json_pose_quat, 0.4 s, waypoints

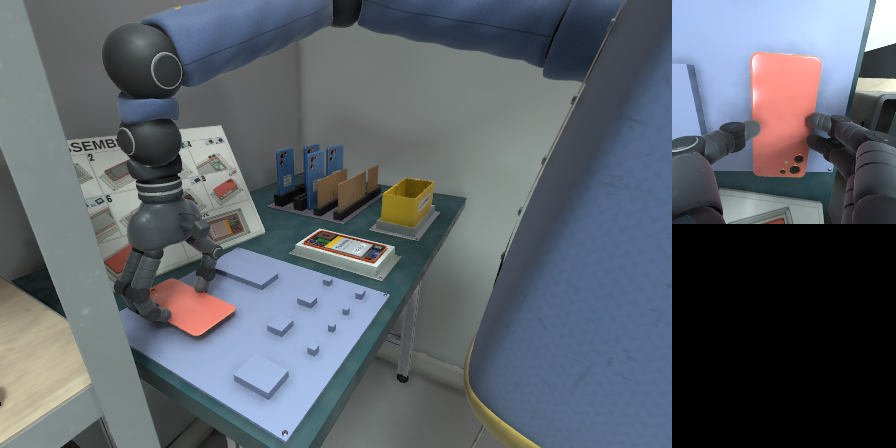R 604 251 30, 0 2 -100, -21 98 2, 59, tips 0 -41 168, 15 41 171, -15 41 171. Camera 96 413 366, 63 -67 -39, -73 -68 1
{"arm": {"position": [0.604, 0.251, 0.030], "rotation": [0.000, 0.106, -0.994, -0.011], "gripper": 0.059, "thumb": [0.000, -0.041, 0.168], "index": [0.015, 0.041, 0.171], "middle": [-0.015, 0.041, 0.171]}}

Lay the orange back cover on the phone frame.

{"arm": {"position": [0.592, 0.189, 0.051], "rotation": [-0.001, 0.106, -0.994, -0.012], "gripper": 0.044, "thumb": [0.000, -0.029, 0.165], "index": [0.015, 0.031, 0.169], "middle": [-0.015, 0.032, 0.169]}}
